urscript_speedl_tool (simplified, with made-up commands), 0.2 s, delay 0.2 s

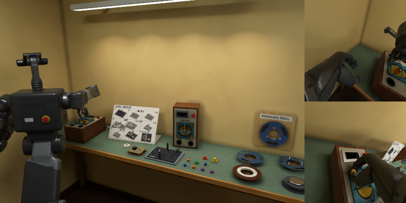R -643 681 2019, 0 100 1, 89 0 46, 15, tips 14 32 124, 24 62 125, 6 61 125, -10 43 56, -22 42 50. L -888 614 1845, 64 71 30, 42 0 -91, 29, tips 15 -25 124, 24 -68 125, 6 -69 126, -10 -40 66, -21 -39 60. Base. Camera 836, -1 26 96, 100 2 0

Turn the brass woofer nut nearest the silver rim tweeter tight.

right: speedl(in_tool([-0.001, 0.001, 0.000, 0.00, 0.00, 0.00]), a=5)
right: rq_move(254)
right: set_thumb([0.000, 0.000, 0.000])
right: set_index([0.000, 0.000, 0.000])
right: set_middle([0.000, 0.000, 0.000])
right: set_ring([0.000, 0.000, 0.000])
right: set_little([0.000, 0.000, 0.000])
left: speedl(in_tool([0.002, 0.001, 0.002, 0.00, 0.00, 0.00]), a=5)
left: rq_move(177)
left: set_thumb([0.000, 0.000, 0.000])
left: set_index([0.000, 0.000, 0.000])
left: set_middle([0.000, 0.000, 0.000])
left: set_ring([0.000, 0.000, 0.000])
left: set_little([0.000, 0.000, 0.000])
set_base([0.000, 0.000, 0.00])
